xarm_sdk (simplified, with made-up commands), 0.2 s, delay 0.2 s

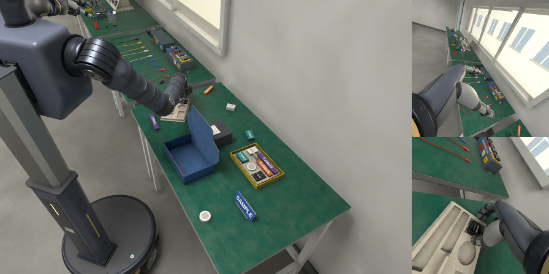R 642 -234 831, 2 -3 -100, 98 21 1, 48, tips 15 15 124, 24 78 125, 6 78 125, -10 41 66, -21 40 59. L 513 150 1319, 64 -58 -50, -72 -69 -11, 96, tips 15 12 123, 23 -106 124, 6 -106 125, -10 -40 67, -21 -39 60. Base. Camera -530 -760 1753, 68 22 -69, 32 -95 1
right.set_servo_cartesian([642.2, -234.1, 830.7, 179.4, 1.9, 101.9])
right.set_gripper_position(426)
right.move_thumb(14.9, 15.1, 124.4)
right.move_index(23.6, 78.2, 125.4)
right.move_middle(6.2, 78.2, 125.5)
right.move_ring(-9.9, 40.6, 65.8)
right.move_little(-21.1, 39.6, 59.3)
left.set_servo_cartesian([513.2, 149.9, 1319.1, -167.9, -58.9, -56.5])
left.set_gripper_position(850)
left.move_thumb(15.1, 12.3, 123.0)
left.move_index(23.2, -105.5, 124.3)
left.move_middle(5.9, -106.1, 125.3)
left.move_ring(-9.8, -40.3, 66.5)
left.move_little(-21.5, -39.3, 60.1)
base.move(0.0, 0.0, 0.0)

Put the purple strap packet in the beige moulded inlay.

right.set_servo_cartesian([630.8, -229.7, 869.7, 177.0, 1.3, 99.0])
right.set_gripper_position(329)
right.move_thumb(14.9, 20.7, 124.5)
right.move_index(23.6, 73.7, 125.4)
right.move_middle(6.2, 73.2, 125.5)
right.move_little(-20.8, 39.6, 59.5)
left.set_servo_cartesian([513.1, 149.9, 1319.1, -167.9, -58.9, -56.5])
left.move_thumb(15.0, 11.9, 123.1)
left.move_index(22.6, -105.6, 124.3)
left.move_middle(5.5, -106.2, 125.3)
left.move_ring(-10.0, -40.1, 66.7)
left.move_little(-21.3, -39.4, 60.1)
